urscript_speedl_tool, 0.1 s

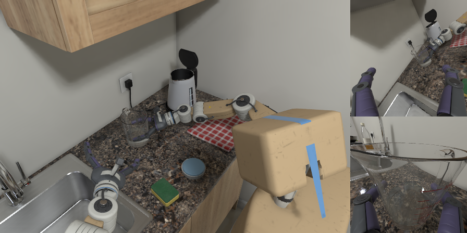R -189 752 849, -95 24 -20, -20 0 98, 101, tips 0 -59 147, 0 59 147. L -200 571 538, -12 17 98, 87 49 2, 126, tips 0 81 142, 0 -81 143. Camera 829, -1 62 78, 100 1 0

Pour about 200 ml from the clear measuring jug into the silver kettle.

speedl(in_tool([-0.034, 0.003, 0.008, 0.03, 0.01, -0.01]), a=5) # right
rq_move(81) # right
set_thumb([0.000, 0.000, 0.000]) # right
set_index([0.000, 0.000, 0.000]) # right
speedl(in_tool([0.000, 0.000, 0.000, 0.00, 0.00, 0.00]), a=5) # left
rq_move(0) # left
set_thumb([0.000, 0.000, 0.000]) # left
set_index([0.000, 0.000, 0.000]) # left
